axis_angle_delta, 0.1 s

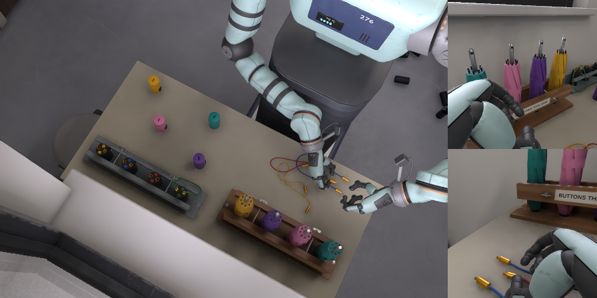R 334 168 15, -8 71 -70, 99 11 0, 8, tips 14 25 91, 15 54 91, 5 37 62. L 400 194 181, -13 -70 -71, -98 17 0, 8, tips 15 -25 90, 15 -54 91, 5 -36 62. Base. Camera 754 12 1312, -26 -12 -96, -48 88 2

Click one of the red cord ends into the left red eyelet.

right position: 0.0 0.6 -1.0; rotation: -0.42 0.20 -0.88 0.4; gripper: 0.8; thumb: 0.0 0.0 0.0; index: 0.0 0.0 0.0; middle: 0.0 0.0 0.0
left position: 0.0 0.0 0.0; gripper: 0.9; thumb: 0.0 0.0 0.0; index: 0.0 0.0 0.0; middle: 0.0 0.0 0.0
base: 0.0 0.0 0.0
